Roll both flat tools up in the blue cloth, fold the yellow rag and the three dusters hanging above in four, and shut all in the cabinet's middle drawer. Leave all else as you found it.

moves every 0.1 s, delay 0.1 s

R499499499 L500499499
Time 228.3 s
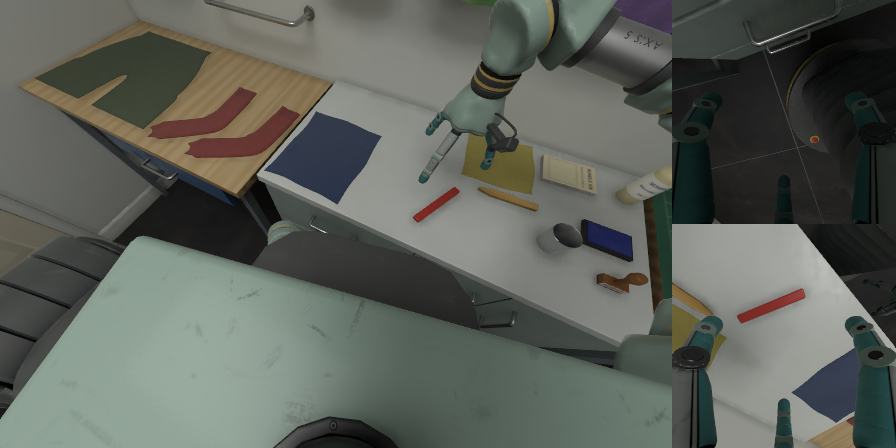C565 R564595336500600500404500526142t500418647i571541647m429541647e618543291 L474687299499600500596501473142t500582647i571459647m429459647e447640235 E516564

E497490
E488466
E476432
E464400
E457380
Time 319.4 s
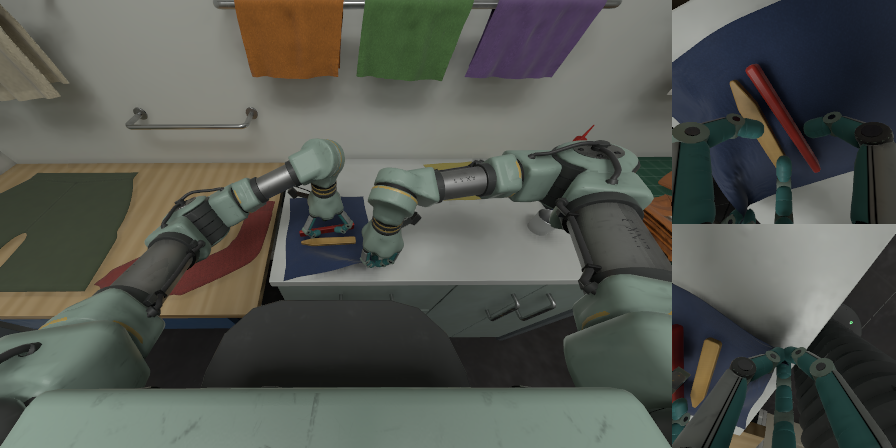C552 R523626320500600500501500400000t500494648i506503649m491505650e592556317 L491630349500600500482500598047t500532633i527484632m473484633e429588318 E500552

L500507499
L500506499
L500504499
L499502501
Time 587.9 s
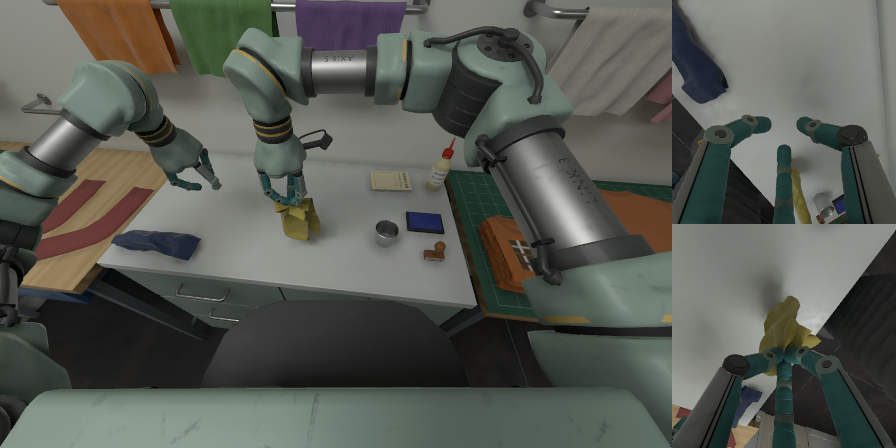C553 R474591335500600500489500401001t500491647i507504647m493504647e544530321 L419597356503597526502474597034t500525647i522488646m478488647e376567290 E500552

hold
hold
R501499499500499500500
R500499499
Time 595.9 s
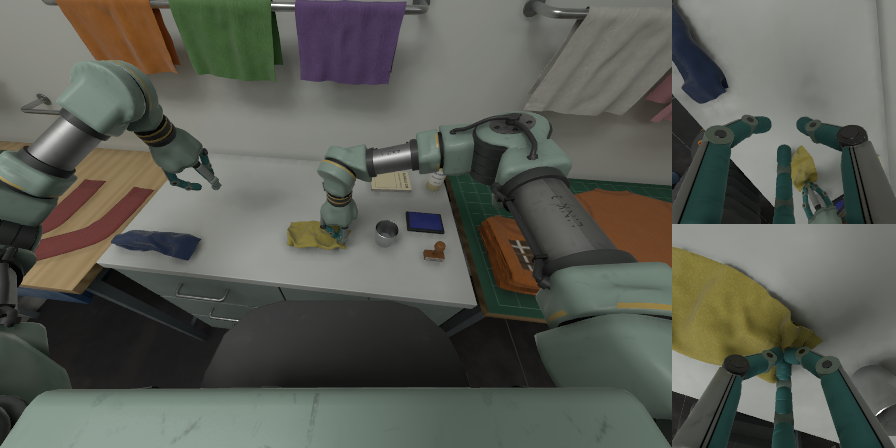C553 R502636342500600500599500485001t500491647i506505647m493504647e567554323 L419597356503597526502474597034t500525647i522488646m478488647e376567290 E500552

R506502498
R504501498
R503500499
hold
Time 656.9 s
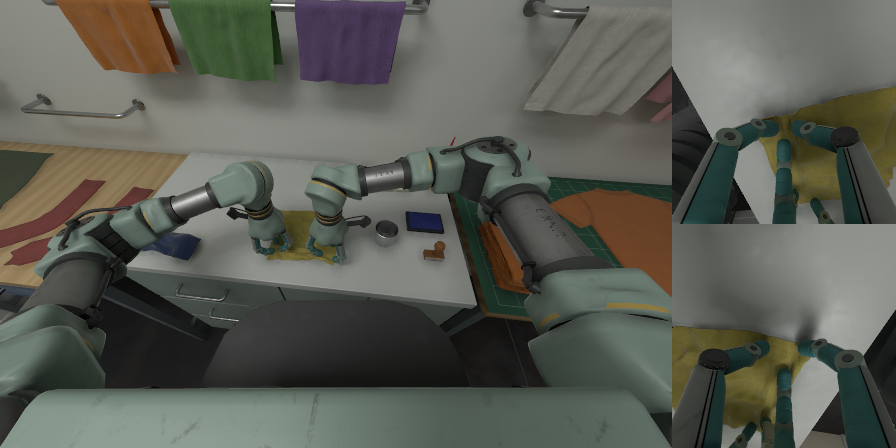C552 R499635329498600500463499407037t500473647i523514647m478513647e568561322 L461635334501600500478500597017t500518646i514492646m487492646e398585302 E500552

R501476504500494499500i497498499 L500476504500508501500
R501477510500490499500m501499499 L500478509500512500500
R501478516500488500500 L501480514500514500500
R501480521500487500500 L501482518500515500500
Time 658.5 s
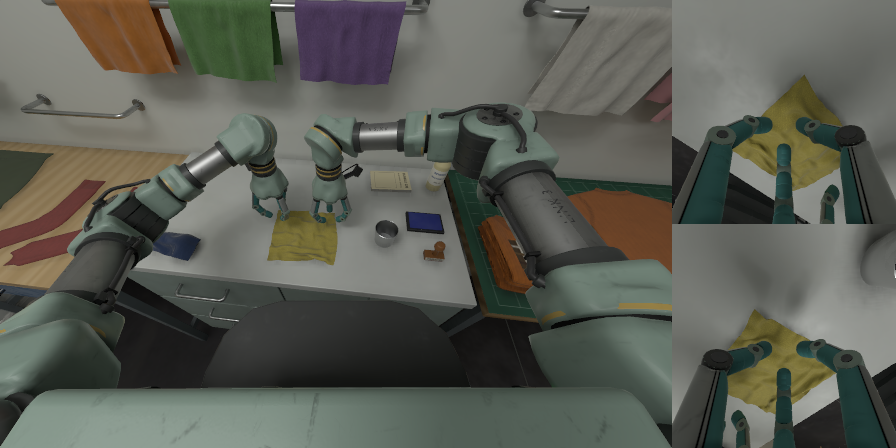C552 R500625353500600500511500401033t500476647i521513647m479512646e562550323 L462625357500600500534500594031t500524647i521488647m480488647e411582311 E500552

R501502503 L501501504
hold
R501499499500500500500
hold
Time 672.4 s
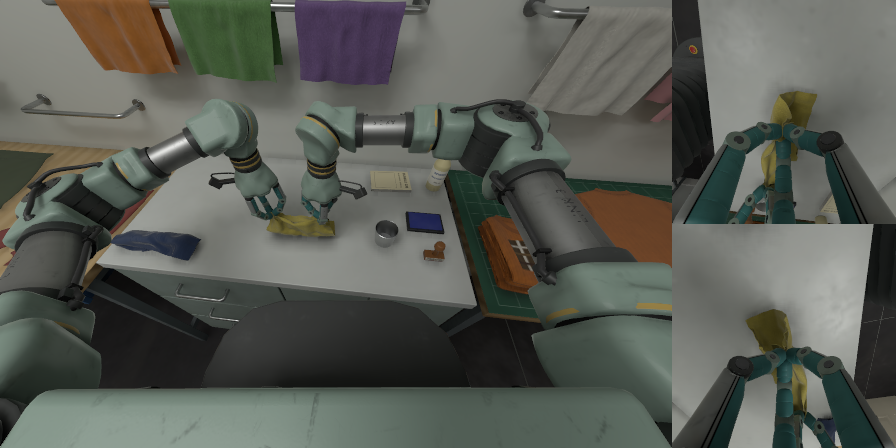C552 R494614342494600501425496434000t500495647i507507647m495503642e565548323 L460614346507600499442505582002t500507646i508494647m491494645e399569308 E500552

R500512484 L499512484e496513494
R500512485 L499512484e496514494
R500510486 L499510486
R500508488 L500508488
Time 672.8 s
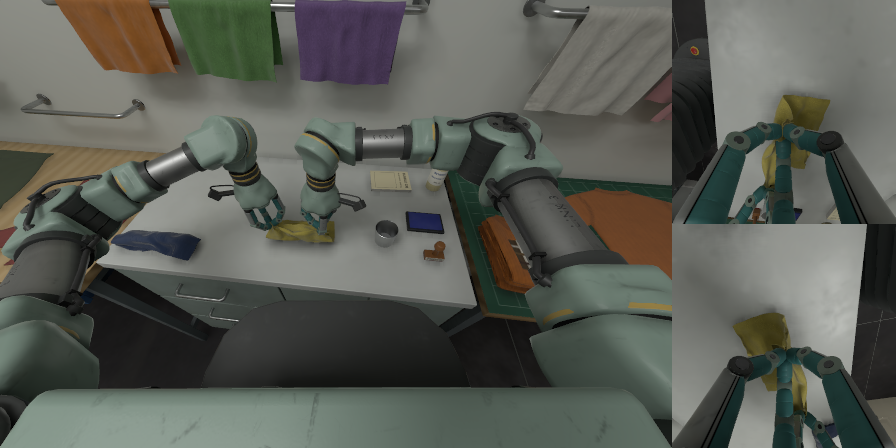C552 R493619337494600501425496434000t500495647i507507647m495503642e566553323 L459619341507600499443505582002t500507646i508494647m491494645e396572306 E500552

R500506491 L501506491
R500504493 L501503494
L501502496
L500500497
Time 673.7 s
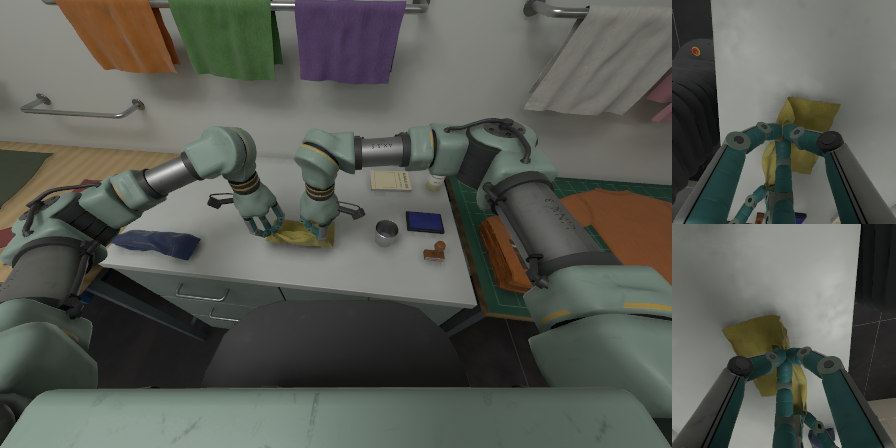C552 R493621334494600501425496434000t500495647i507507647m495503642e566555323 L459621338507600499443505582002t500507646i508494647m491494645e395575304 E500552

R501504505500499500500 L503504505
R502506508500499499500 L503506507500499501500
R502507510 L503507509
R502507512500498499500 L503507510500498501500
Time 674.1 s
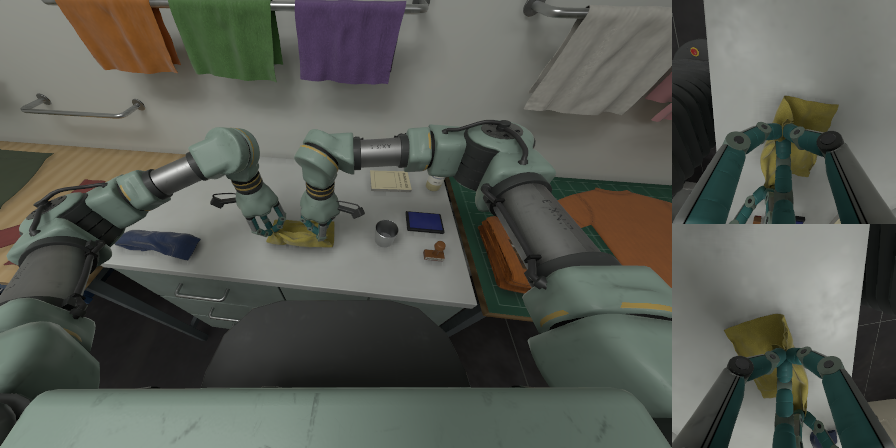C552 R493623336494600501425496434000t500495647i507507647m495503642e565556323 L459623340506600499442504581002t500507646i508494647m491494645e396575305 E500552

R502507513 L502506511
R502506513 L502506512501498501500
R502505514501498500500 L502505512
R503505514 L503505513501498501500
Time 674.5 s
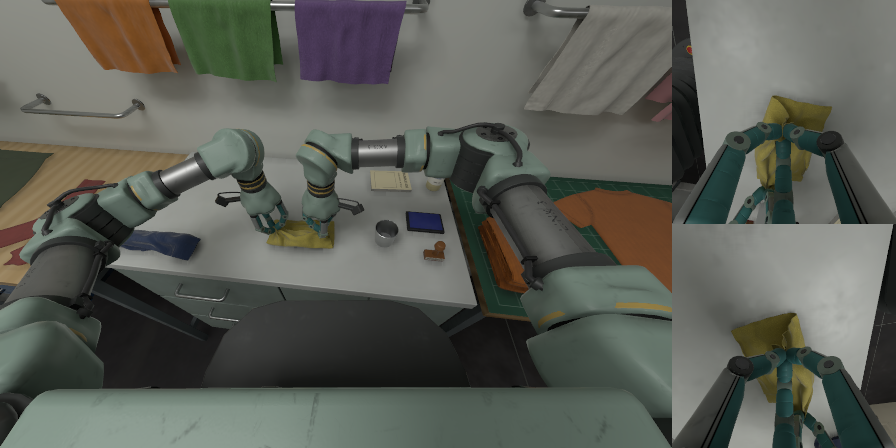C552 R493625340495600500426496433000t500495647i507507647m495503642e564557323 L460625344505600499441504580002t500507646i508494647m491494645e398577306 E500552

R503505514 L503505513
R503505514500499500500 L503505513500498500500
R503505515500499500500 L503506514
R503505516500498500500 L502506514500499500500
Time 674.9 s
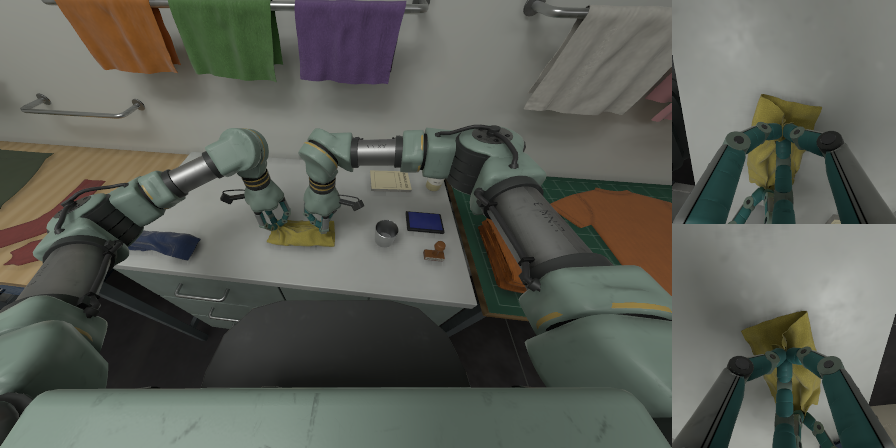C552 R494627346495600501428497431000t500495647i507507647m495503642e563558323 L461628349505600499439504579002t500507646i508494647m491494645e402579307 E500552

R503506515 L502507512500499500500
R502507513 L502507510
R502509508 L502509506501499500500
R501511503 L501510503
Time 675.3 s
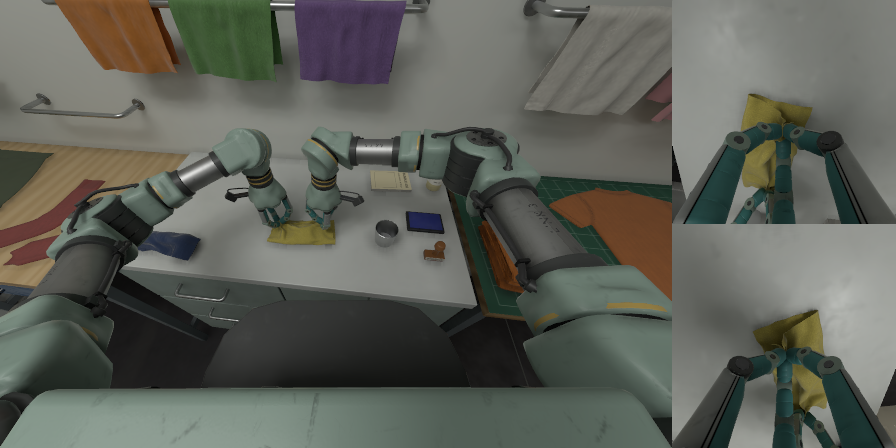C552 R494630351495600500429497430000t500495647i507507647m495503642e562559323 L461631353505600499438504579002t500507646i508494647m491494645e404581308 E500552

R500512499501499499500 L501511499501499501500
R499511497500499498500 L501510497500499502500
R499508496500500498500 L502507496500500502500
R500506496 L502505496500500502500
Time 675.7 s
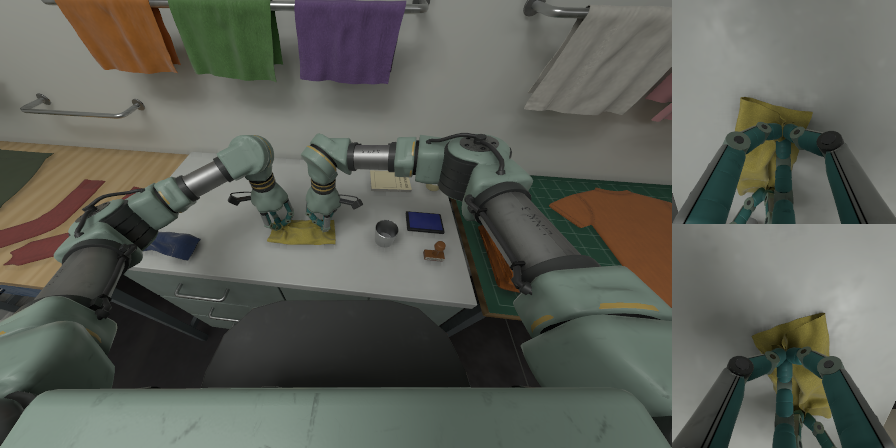C552 R494634351496600500429498430000t500495647i507507647m495503642e560561323 L461634353504600499438503578002t500507646i508494647m491494645e405583308 E500552

hold
hold
hold
hold
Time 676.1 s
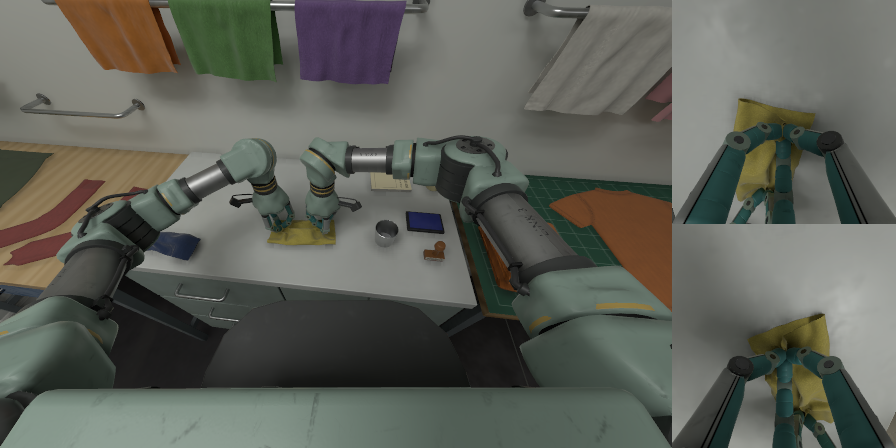C552 R494635350497600500429498430000t500495647i507507647m495503642e560562323 L461635352503600500438502578002t500507646i508494647m491494645e405583308 E500552

R501500500500499499500 L500500499
R501502501 L501501500500499500500
R501503502500498500500 L501503500
R501503501 L501503500500498500500
R501502501
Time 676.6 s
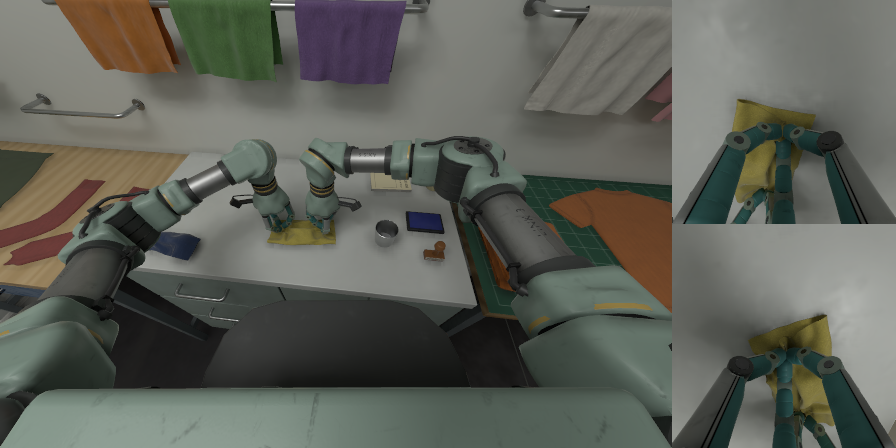C552 R494636351498600500430498429000t500495646i507507647m495503642e559562323 L461636353503600500437502578002t500507646i508494647m491494645e406584308 E500552

Rt500516490
hold
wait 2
Ri479485485m509494494 L501501500t500484491m517511488
R502501500t500508494i487490490m503497497 Lt500492494i487509490m511507492
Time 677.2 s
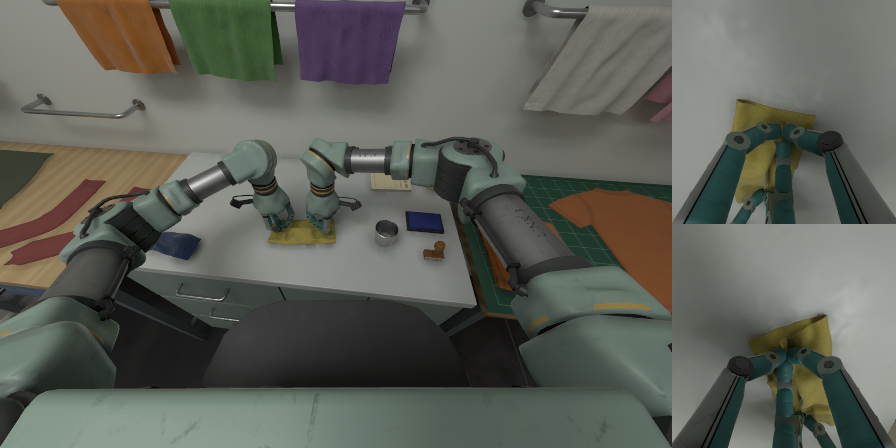C552 R491632351497600500431498428000t500495646i507507647m496504642e556559324 L458632352503600500435502576002t500507646i508494647m491494645e403580306 E500552

R502501501t500493498i502498496m492503502 L500501501t500506498i501501497m498500498
R503501502t500484500i512505500m485508505 L499501501500500501500t500516500i512494500m489494501
R503500502500500499500t500483501i515506501m484509505 L499500502t500517501i514493501m487493502
R503499501t500483502 Lt500516502i515492502
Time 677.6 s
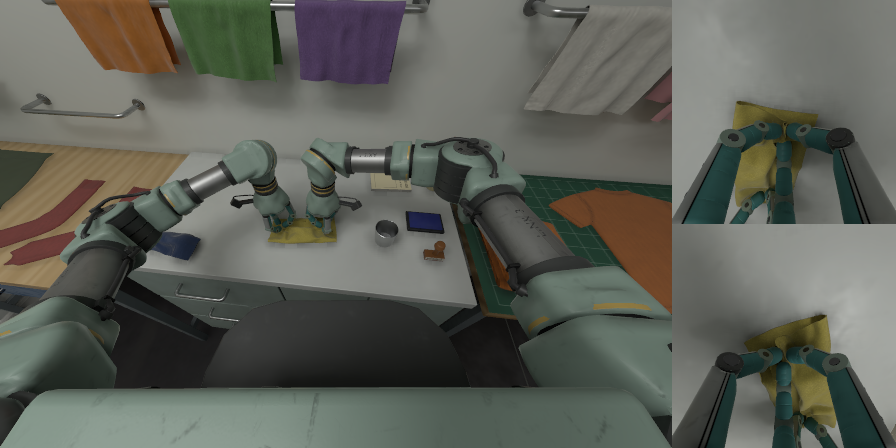C552 R494637352497600500430498429013t500486644i512508645m486508645e559563323 L461637353503600499436502577014t500515644i512493645m486492645e406584308 E500552

R503499501t500486502i509505501m495503501 L499499501t500512502i511494501m495497501
R503500502500499500500t500490502i507503501m497502501 L499500502t500509502i508495501
Rt500495501i503501501m499500500 L499500502t500501501i498501500m503501499
R503500502t500504499i494496498m506497498 L499500502t500493499i488507497m510506496
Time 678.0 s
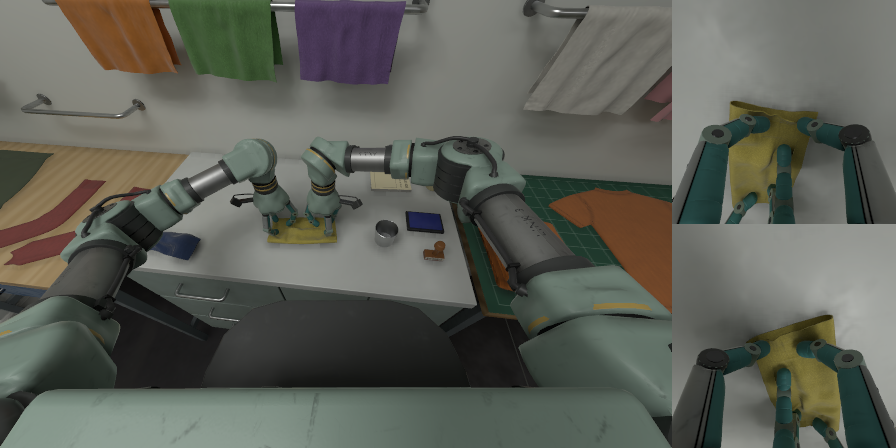C552 R492632352498600500432499427035t500473646i522513646m479512646e556558323 L458632353502600500435502576034t500525645i523487646m480488646e404580307 E500552

R503500502t500511497i486492494m513493494 L499500501500499501500t500485495i479512491m519511491
Rt500516494i480488490m519489490 L499500501t500483493i478513488m520512488
R501499500500500500500i485491492m514492492 L500499500t500491497i489507495m510506495e504505500
Rt500504499i495497499m504497499 Lt500500501i497500500m503500500e504504500
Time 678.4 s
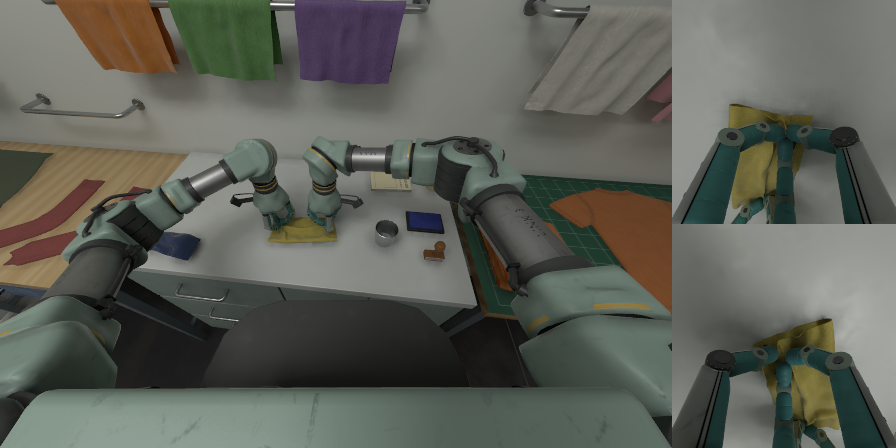C552 R496637353498600500431499428000t500488641i506503639m494503639e559562323 L460637355501600500436501576003t500512641i508497640m492497640e407584308 E500552

Rt500498503i502502503m498502503 Lt500502502i500499502m500498502
Rt500496503i504503504m496504504 Lt500503502i502498502m499497502
R501499499t500496503m497503503 Lt500503503i502497503m498497503
Ri503502503m497502503 Lt500503503i503498503m497497503
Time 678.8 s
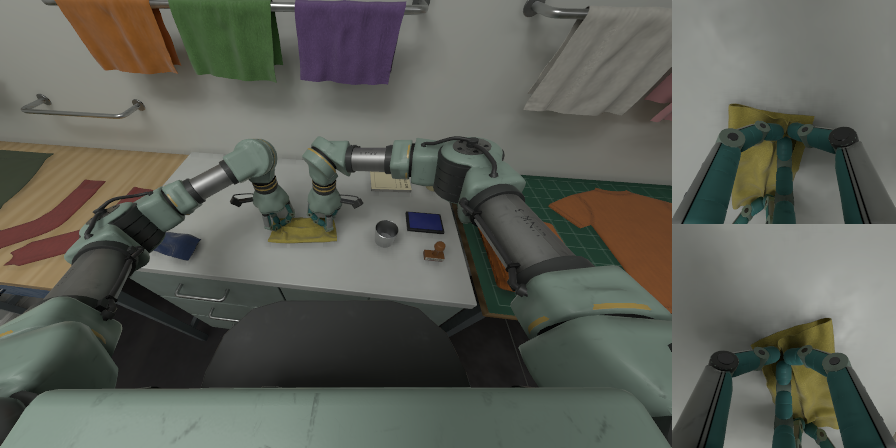C552 R496637353498600500431499428008t500485644i509505643m491505643e559563323 L460637355501600500436501576007t500514644i509495643m491495643e407585308 E500552

Ri503502502m497502502 Lt500503502i503498502m497498502
Rt500498502i503502502m497502502 Lt500502501
Lt500502501i501499501m499500501
Rm498501501 Li501499501m499500501
R501497499i501501501
R502493499 L501497499m499499501
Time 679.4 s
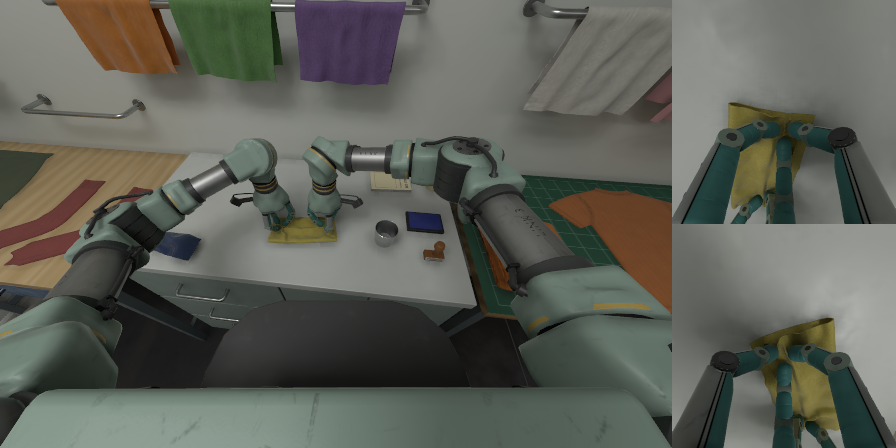C552 R496637354498600500431499428014t500484645i512507645m487507645e559562323 L460637355501600500436501576012t500515645i512493645m488493645e407585308 E500552

R502486499 L500495499
R503478499 L500491499i501499501
R503475498500497500500t500496500i505503500m495503501 L500488499
R504477498500491500500t500493500i508504500m493504501 L500485498
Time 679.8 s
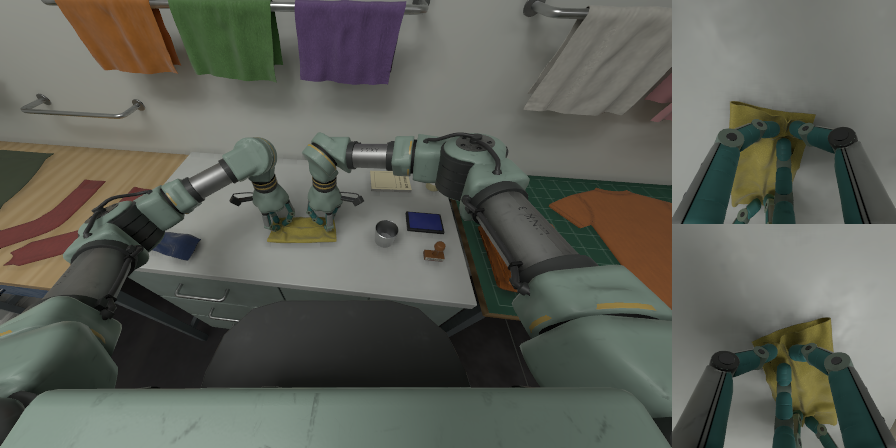C552 R496632354498600500431499428017t500482646i513508646m486508646e560559323 L460635355501600500435501576014t500516646i513492646m487492646e407583308 E500552

R504483497500484500500i507504501 L500483499t500508501i508496501m492496501
R504486497500479500500 L499482499500501499500
R504488497500476499500m498501500 L498482499500502499500
R504489496501475499500 L496482499500503498500i503498500m497498500
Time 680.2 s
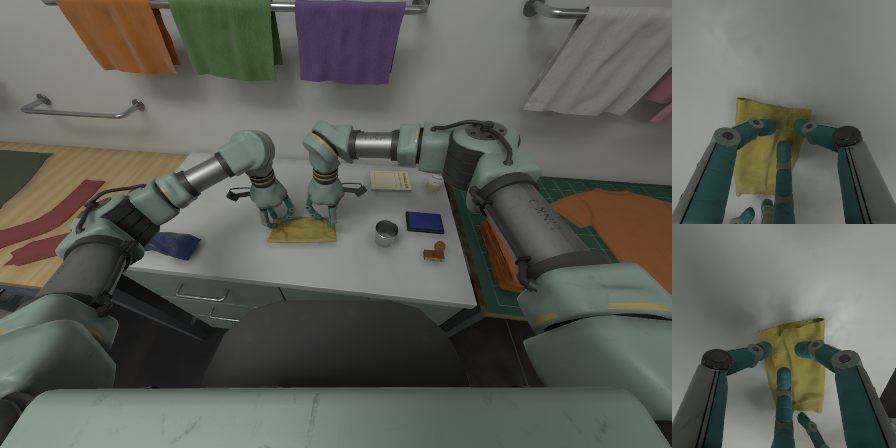C552 R497627353498600500444499417031t500476646i520512647m480512647e561555323 L460631355502600500436501577028t500523647i519489647m481489647e405580309 E500552

R503490496501475500500 L494482499500504497500
R503491495500474500500 L491483498500505496500
R503492495500474500500 L489483498500505496500
R503493495500474499500 L487484498501505496500
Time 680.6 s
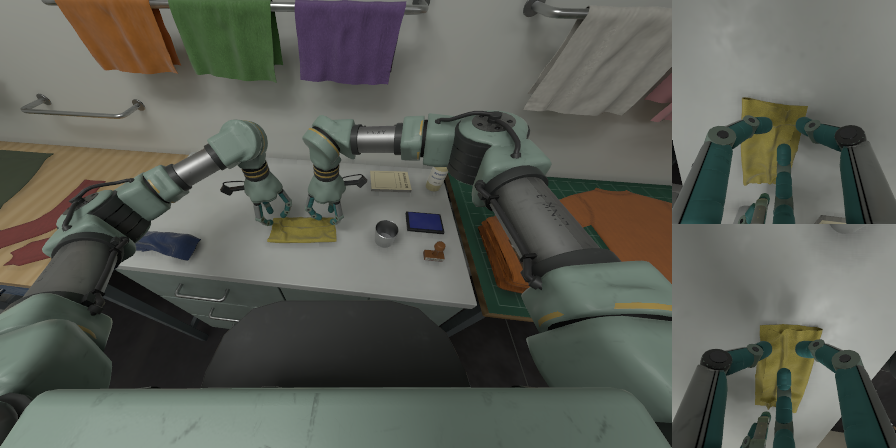C552 R498624352499600500470499405032t500476646i521512647m479512647e562551323 L458625355505600499439504579032t500524647i521488647m479488647e402577308 E500552

R503494495500475499500 L486484498500505496500
R502494495500475500500 L485485498500505496500
R502495494500475500500 L484485498500505496500
R502496495500475500500 L482486498501505496500
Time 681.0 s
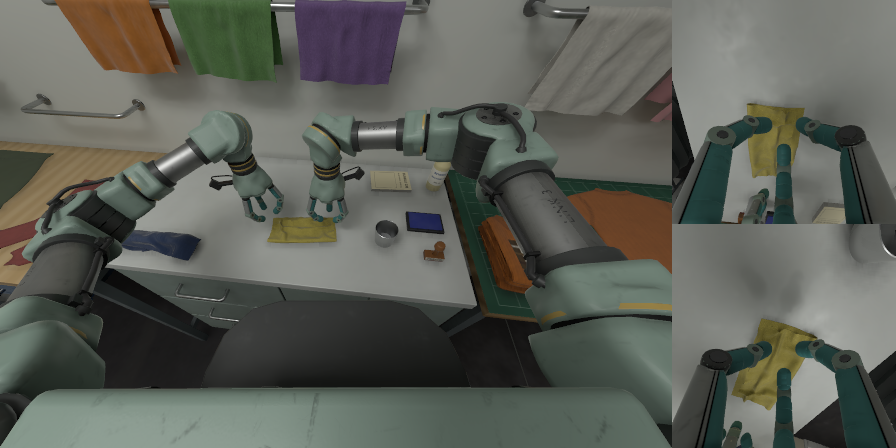C552 R498622351500600500498500400032t500476646i521512647m479512647e562548323 L453621355510600499444506583032t500524647i521488647m479488647e398575306 E500552

R502497495500475500500 L482487498501506496500
R501498496500474500500 L481489497500506496500
R501498496501474500500 L482490497500505496500
R501498497501474500500 L482492498500505496500
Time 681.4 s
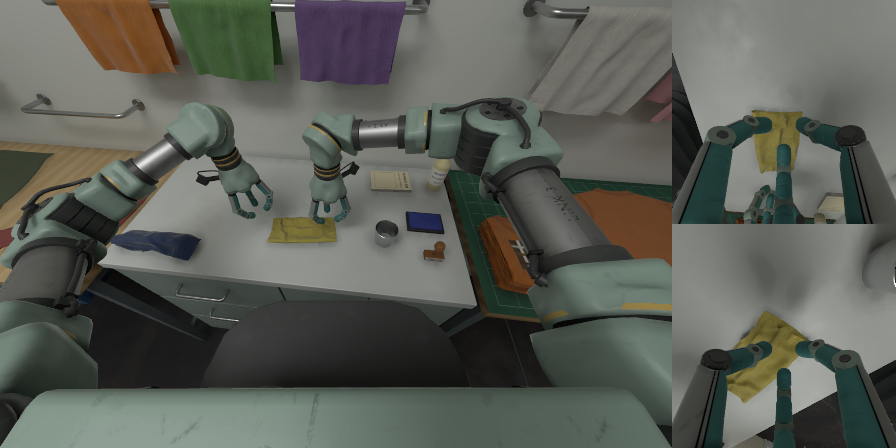C552 R499622350500600499523500403032t500476646i521512647m479512647e562547323 L448618354514599499449508586032t500524647i521488647m479488647e394575303 E500552

R501499497500475500500 L483493498500504496500
R501499498500475500500 L483494498500504496500
R501499497500475500500 L484495498500503496500
R501499497500475500500 L483495499501502495500
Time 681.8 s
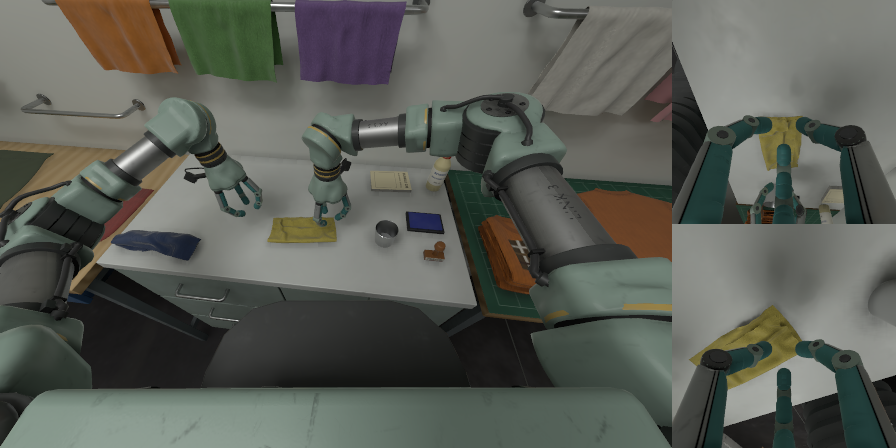C553 R495623349500600500551500414032t500476646i521512647m479512647e558547324 L438617354518598498453511588032t500524647i521488647m479488647e387575299 E500552

R501499497500474500500 L483495499501502495500
R501500497500474500500 L483495499500502495500
R501500497500474500500 L482495499500502495500
R501500497500475500500 L482496499500502495500
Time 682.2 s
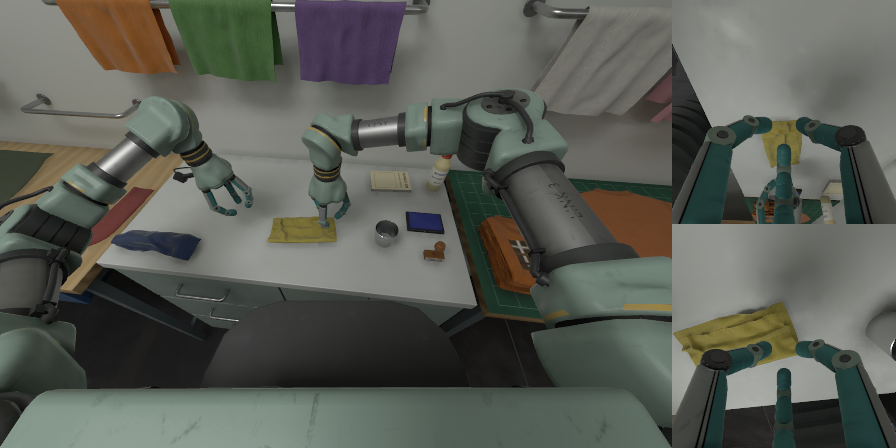C553 R495624349500600500576500434032t500476646i521512647m479512647e558546324 L431616354524597497457513589032t500524647i521488647m479488647e382576295 E500552

R501500498500475500500 L482496499500502495500
R501500498500475500500 L481496499500502495500e496505494
R501501498500475500500 L481497499500502495500
R501502498500476500500 L482497499501502495500
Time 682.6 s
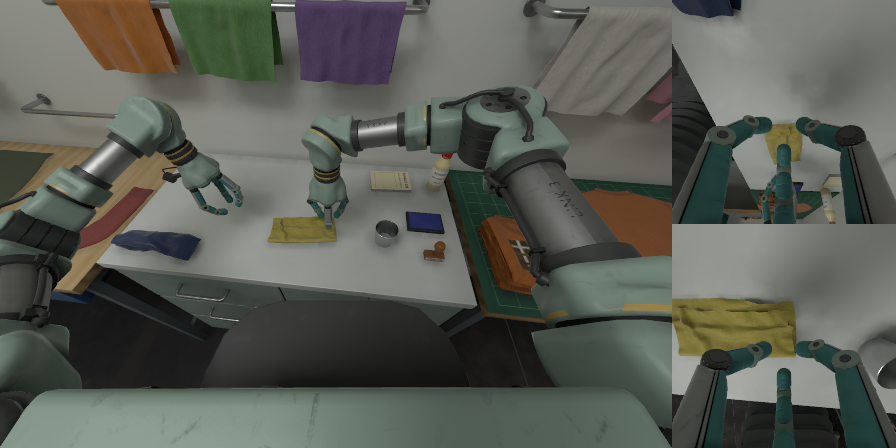C553 R495624348500600500591500458032t500476646i521512647m479512647e558545324 L425615354530595496459516590032t500524647i521488647m479488647e380577292 E500552

R501502498500478501500 L483498499501501496500
R501502498500479501500 L484497499501501496500
R501501498500482500500 L486497499500501497500
R501501498500484500500 L488498499500501497500
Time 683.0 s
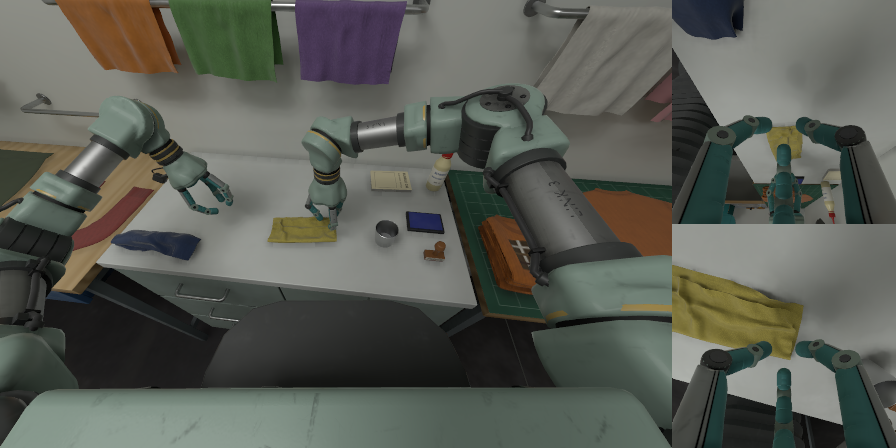C553 R495625348500600500598500482032t500476646i521512647m479512647e558545324 L420614354535594496462518591032t500524647i521488647m479488647e378577290 E500552

R501501499500488500500 L491499499500501498500
R501501499500491500500 L494499499
L496498499
R501499498500497500500
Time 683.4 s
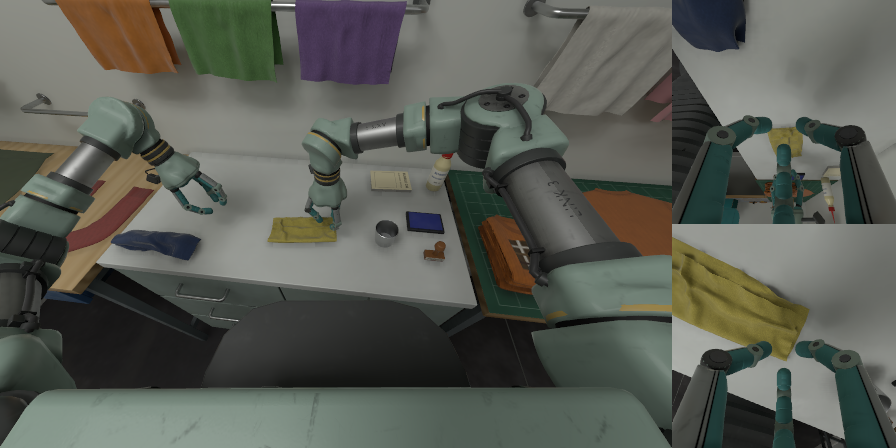C553 R495626348500600500600500496032t500476646i521512647m479512647e557545324 L417615354537593496463519591032t500524647i521488647m479488647e378577289 E500552

L500498499
hold
hold
R501499499t500487500i492495500m507496500
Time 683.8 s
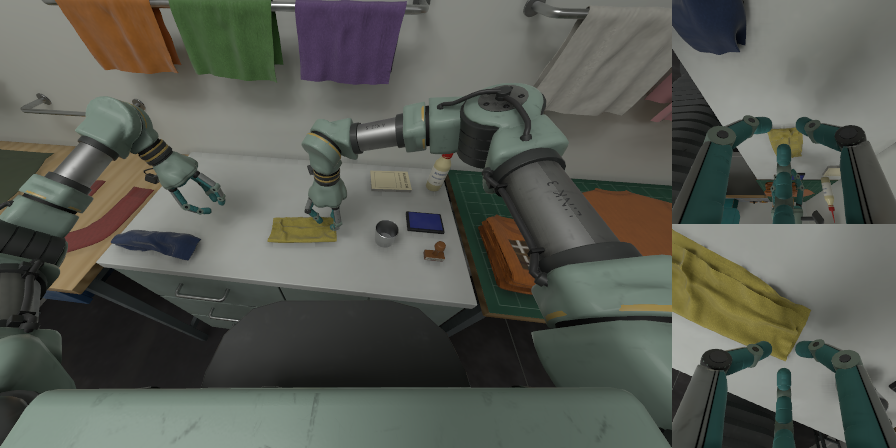C553 R495626348500600500600500498032t500476646i521512647m479512647e557545324 L416615354537593496463519591032t500524647i521488647m479488647e378577289 E500552

Rt500484500i493496501m507496501
Rt500486500i493496501m507496501
Ri493496499m508495500
hold
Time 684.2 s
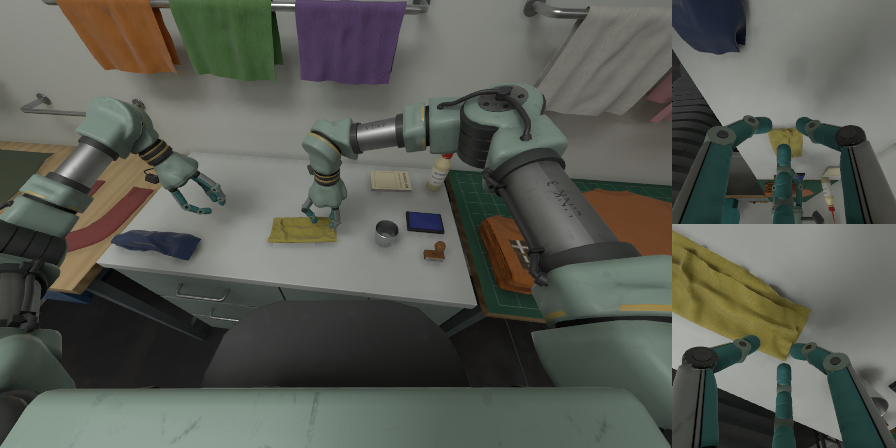C553 R495626348500600500600500498031t500459646i513507648m487507648e557545324 L416615354537593496463519591032t500524647i521488647m479488647e378577289 E500552

hold
Rm502499499
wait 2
R501502499
R501506500501499500500
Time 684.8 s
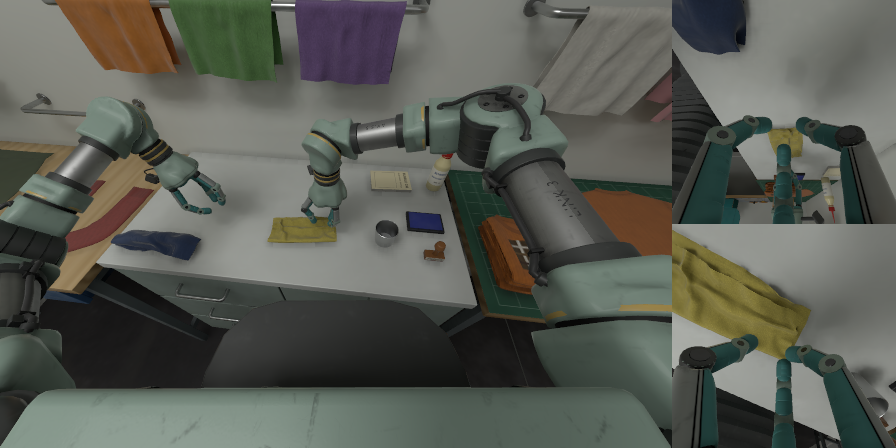C553 R495626348500600500600500498025t500459646i509505647m492505646e557545324 L416615354537593496463519591032t500524647i521488647m479488647e378577289 E500552

R501511500
R501513500500498500500
R501513500
R501513500500498501500
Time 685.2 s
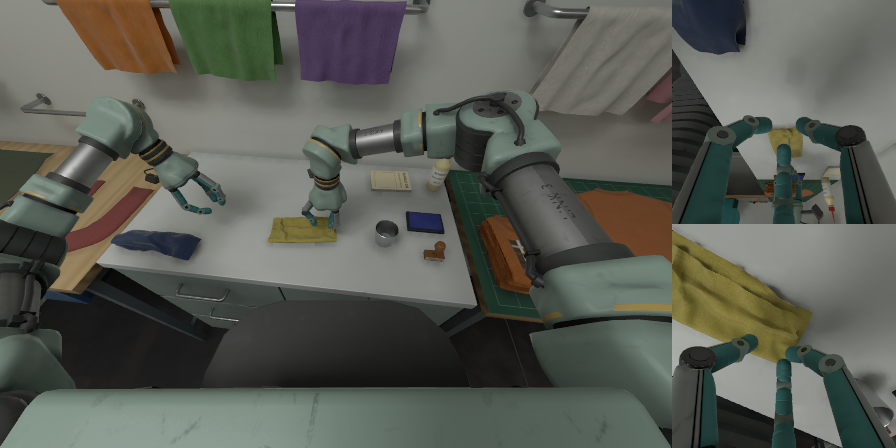C553 R495629348501600500600499499025t500459646i509505647m492505646e557547324 L416615354537593496463519591032t500524647i521488647m479488647e378577289 E500552

R501512500
R501511500
R501507500500499500500
hold
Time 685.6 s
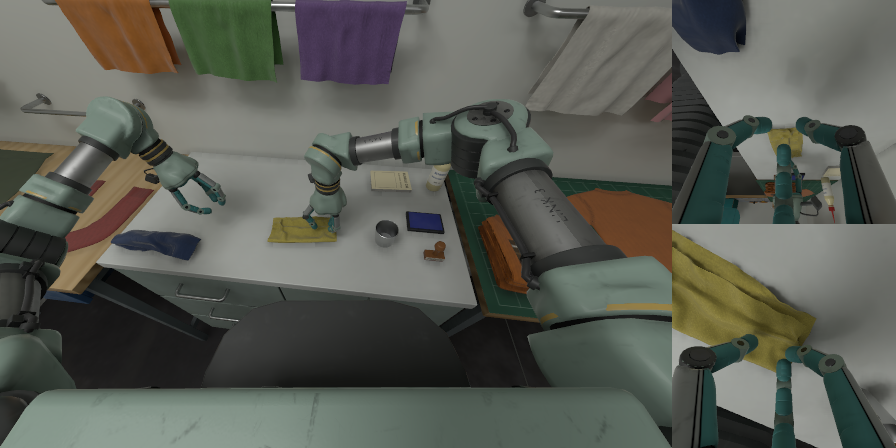C553 R495634349500600500600500501025t500459646i509505647m492505646e557550324 L416615354537593496463519591032t500524647i521488647m479488647e378577289 E500552

hold
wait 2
R501501499
R500504499
R500506499
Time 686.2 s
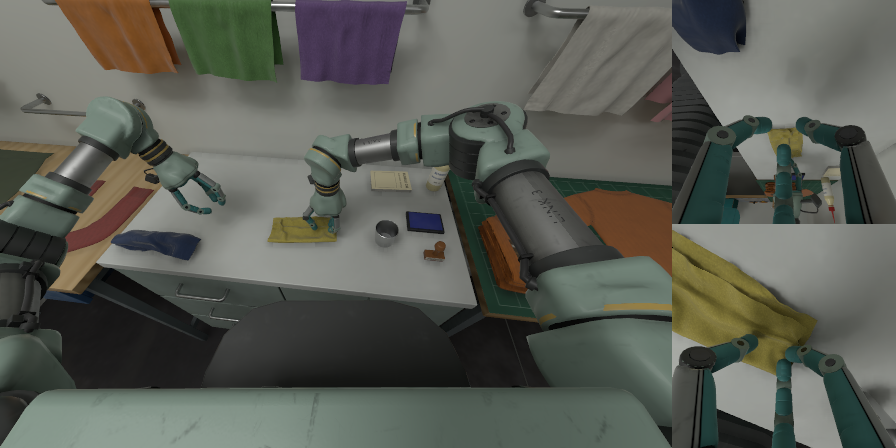C553 R495634349500600500600500501025t500459646i509505647m492505646e556551324 L416615354537593496463519591032t500524647i521488647m479488647e378577289 E500552

R499507499
R499507500
R499506500
hold
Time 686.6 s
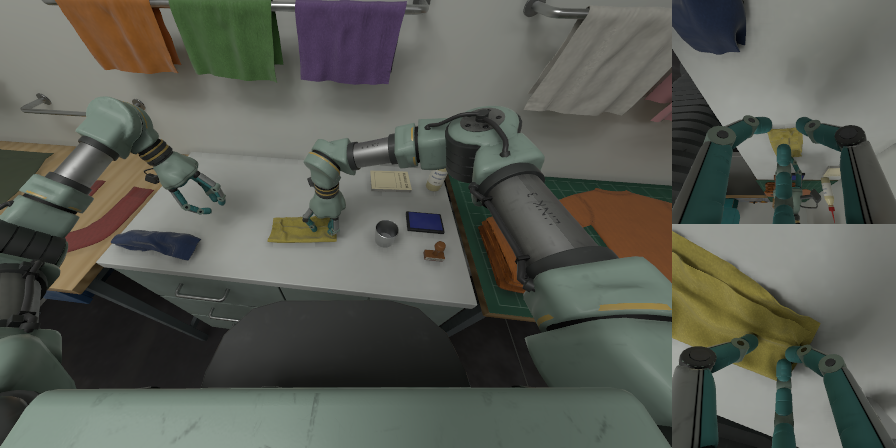C553 R494637349500600500600500501025t500459646i509505647m492505646e555553324 L416615354537593496463519591032t500524647i521488647m479488647e378577289 E500552

hold
hold
Rt500504501
hold
Rt500504501
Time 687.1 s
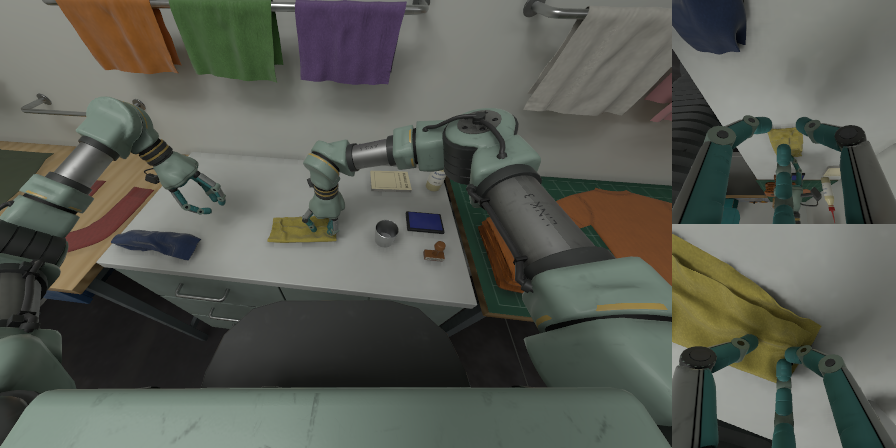C552 R495634352500600500600500501023t500460647i508505646m492505646e556549327 L417611356537593496463519591032t500524647i521488647m479488647e379573292 E500552

Rt500505500
Rt500506500
Rt500506500
Rt500506499
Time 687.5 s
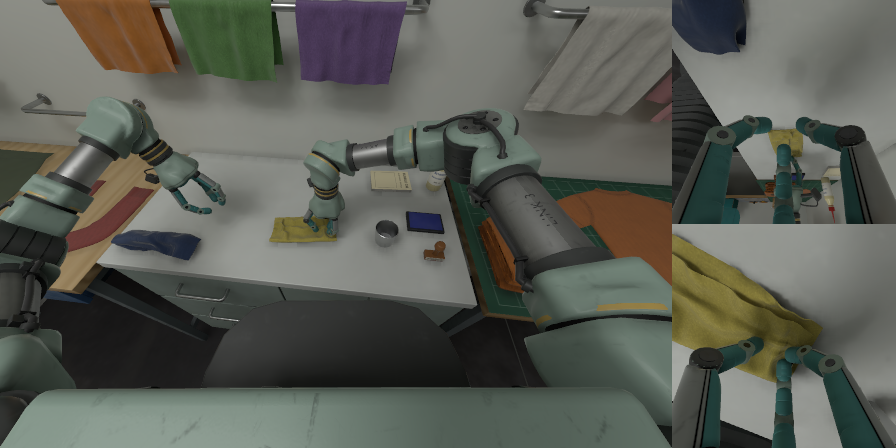C552 R495634352499600500600501501019t500467647i508505646m492505646e556550327 L418611356537593496463519591032t500524647i521488647m479488647e379573292 E500552

Rt500506499
hold
R502501498t500503500
hold
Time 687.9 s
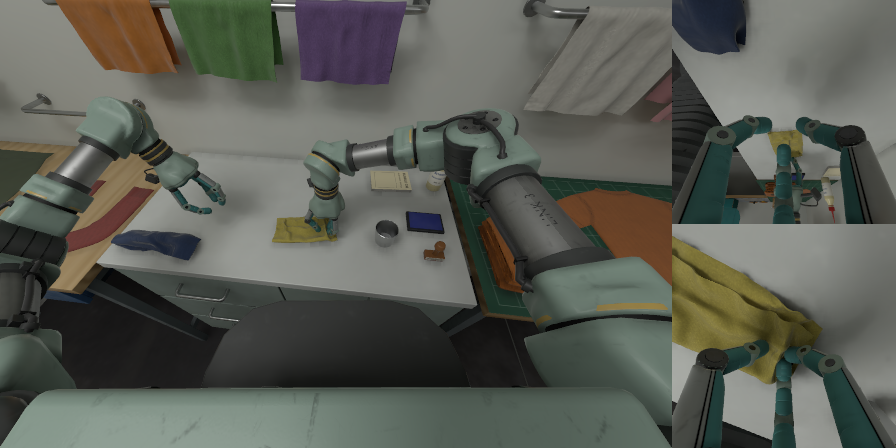C552 R495634352500600500600500501014t500473646i508505646m492504646e556549326 L418611356537593496463519591032t500524647i521488647m479488647e379573292 E500552

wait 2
Rt500503501
hold
Rt500503501
Rt500503500
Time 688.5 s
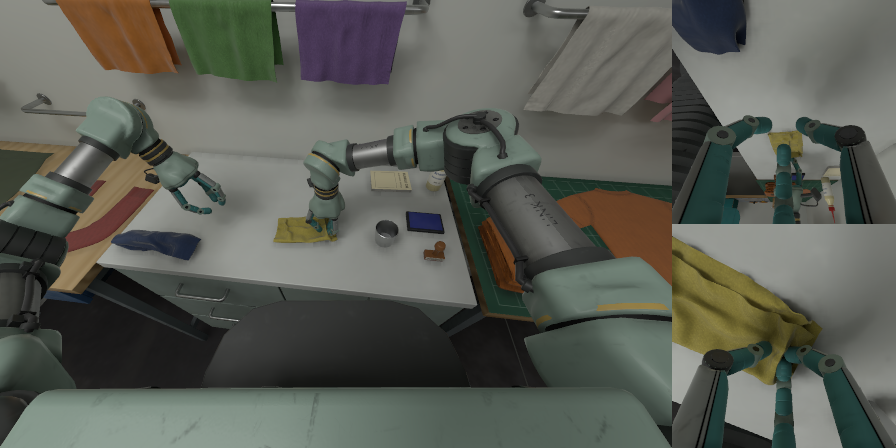C552 R495634352500600500600500501012t500477647i508505646m492505646e556549327 L418611356537593496463519591032t500524647i521488647m479488647e379573292 E500552

Rt500504500
hold
Rt500504500
Rt500504500
